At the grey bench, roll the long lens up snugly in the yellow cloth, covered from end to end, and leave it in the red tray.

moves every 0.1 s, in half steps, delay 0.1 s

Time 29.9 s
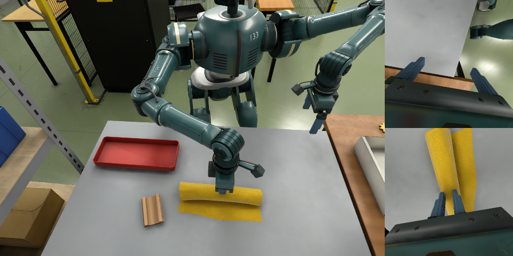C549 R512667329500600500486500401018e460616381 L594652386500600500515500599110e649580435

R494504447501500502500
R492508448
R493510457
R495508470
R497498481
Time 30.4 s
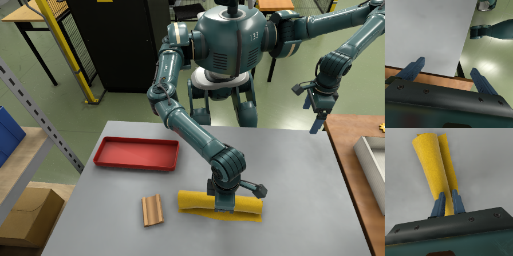C549 R511666316500600501486501401018e472615380 L594652386500600500515500599110e649580435

R498486494
R503480522
R506482549
R505496563
R507506562
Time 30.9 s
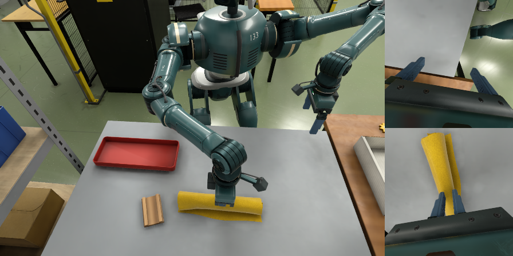C549 R511663321499600500486500401018e469614380 L594652386500600500515500599110e649580435

R505508540
R502504513
hold
hold
R501508497
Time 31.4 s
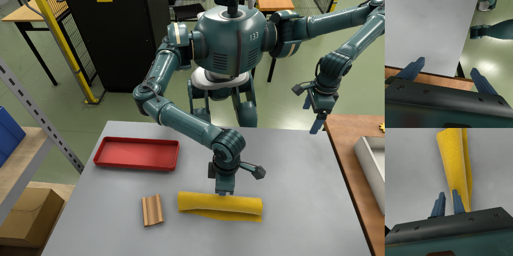C549 R512664328499600501486501401018e462615381 L594652386500600500515500599110e649580435

R500514493
R499516491
R498514489
R496508479
R494508466
